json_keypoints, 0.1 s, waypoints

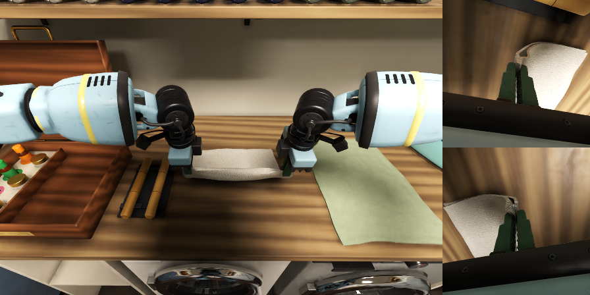R 497 -184 102, 12 0 -99, -99 0 -12, 5. L 500 92 107, 13 0 -99, 99 1 13, 4. Base. Head 0 42. Camera 146 0 505, 74 0 -67, 0 -100 0
{"right": {"points": [482.5, -184.2, 221.3, 509.7, -183.9, 103.7, 484.5, -183.9, 100.6]}, "left": {"points": [484.6, 92.8, 226.2, 512.1, 92.5, 108.8, 487.8, 92.3, 105.6]}, "base": [0.0, 0.0, 0.000], "head": [0.000, 0.733]}

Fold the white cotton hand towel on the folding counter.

{"right": {"points": [409.3, -184.1, 146.4, 419.8, -183.8, 26.4, 399.8, -183.8, 26.3]}, "left": {"points": [411.4, 93.8, 149.9, 423.5, 93.4, 30.1, 403.5, 93.2, 29.8]}, "base": [0.4, 0.3, 0.000], "head": [0.002, 0.720]}
